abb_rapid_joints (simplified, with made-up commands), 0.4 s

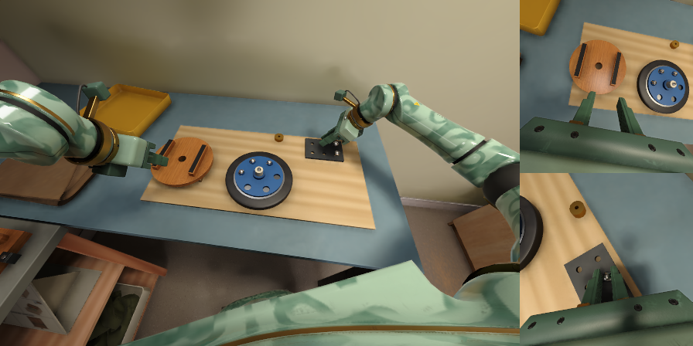R joints 47 57 -39 90 -122 79 -57, 556 -338 36, 31 39 -87, 78 -63 0, 17. L joints 132 46 -125 132 87 -61 -97, 471 153 175, 44 -21 -87, -43 -90 0, 39. Torso joints 276. Camera 161 -17 500, 55 -13 -82, -23 -97 0
T_ROB_R: MoveAbsJ [46.6,56.9,-39.1,90.0,-122.3,79.2,-56.5], v10, fine, tool0;
T_ROB_R: g_MoveTo 16.7;
T_ROB_L: MoveAbsJ [131.6,46.2,-125.5,131.6,86.8,-61.1,-97.1], v10, fine, tool0;
T_ROB_L: g_MoveTo 39.1;
Set_torso [276.2];

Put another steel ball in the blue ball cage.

T_ROB_R: MoveAbsJ [51.4,58.5,-40.8,97.1,-122.5,85.6,-56.3], v150, fine, tool0;
T_ROB_R: g_MoveTo 12.7;
